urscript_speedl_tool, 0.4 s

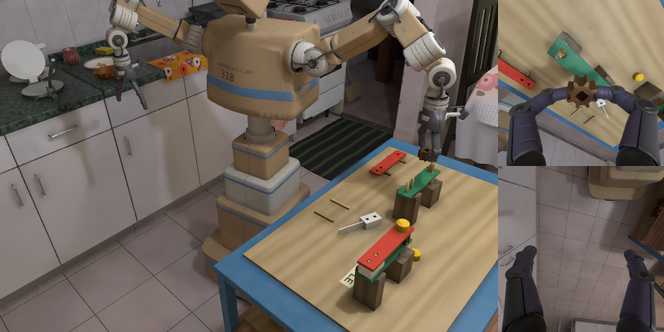R -474 613 1413, 0 100 0, 81 0 -59, 126, tips 0 -74 146, 0 74 147. L 454 633 978, 0 100 -2, -2 -2 -100, 28, tips 0 24 130, 0 -21 131. Base. Camera 1630, -3 55 84, 100 6 0

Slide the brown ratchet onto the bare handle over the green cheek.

speedl(in_tool([0.001, -0.001, 0.000, 0.00, 0.00, 0.00]), a=5) # right
rq_move(0) # right
set_thumb([0.000, 0.000, 0.000]) # right
set_index([0.000, 0.000, 0.000]) # right
speedl(in_tool([0.000, -0.001, -0.001, 0.00, 0.00, 0.00]), a=5) # left
rq_move(227) # left
set_thumb([0.000, 0.000, 0.000]) # left
set_index([0.000, 0.000, 0.000]) # left
set_base([-0.115, -0.021, 0.001])
